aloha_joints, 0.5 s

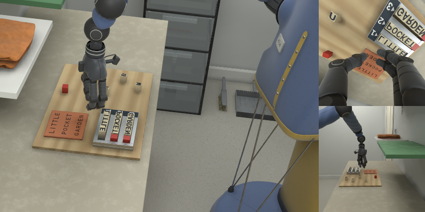R joints 119 18 -120 99 -65 21 66, 791 -27 94, 5 0 -100, -23 97 -1, 25, tips 0 -25 177, 15 23 178, -15 22 178. Torso joints 544. Base. Camera 955 1357 1148, -22 -76 -61, -97 21 9
[2.073, 0.314, -2.099, 1.728, -1.131, 0.359, 1.151, 0.16, 0.000, -0.025, 0.177, 0.015, 0.023, 0.178, -0.015, 0.022, 0.178, 0.544, 0.000, 0.000, 0.000]

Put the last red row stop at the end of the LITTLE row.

[2.053, 0.480, -2.132, 1.720, -1.158, 0.157, 1.589, 0.16, 0.000, -0.024, 0.176, 0.015, 0.023, 0.178, -0.015, 0.023, 0.178, 0.545, 0.000, 0.000, 0.000]
